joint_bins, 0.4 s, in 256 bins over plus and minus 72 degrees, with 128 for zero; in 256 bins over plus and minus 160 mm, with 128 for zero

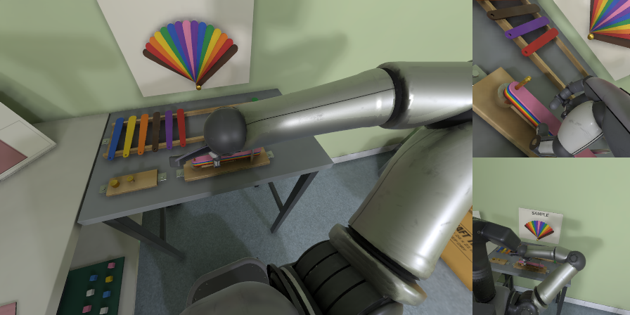R joints 152 45 55 135 -89 -67 92, 397 -66 41, 1 5 -100, 99 -12 0, 15, tips 14 20 91, 14 57 92, 6 38 53, -8 36 47. Torso joints 524. Base. Camera 121 -27 390, 58 -21 -79, -34 -94 0

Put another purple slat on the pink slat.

127 129 130 123 132 131 115 48 128 128 128 128 128 127 127 128 133 128 127 132 128 128 128 128
